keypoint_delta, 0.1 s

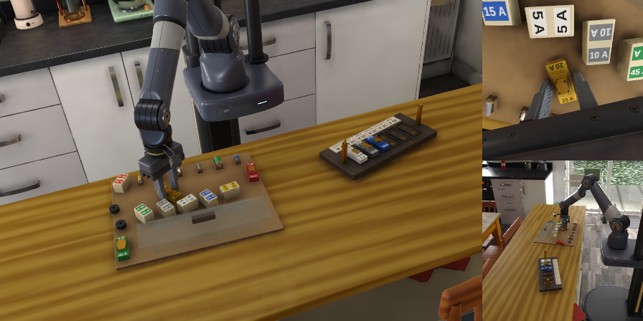R -261 794 1000, -1 100 0, -61 -1 -79, 35. Base. Camera 823, -5 58 81, 100 9 0

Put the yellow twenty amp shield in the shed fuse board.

R500501501480499473521499526 B500500500
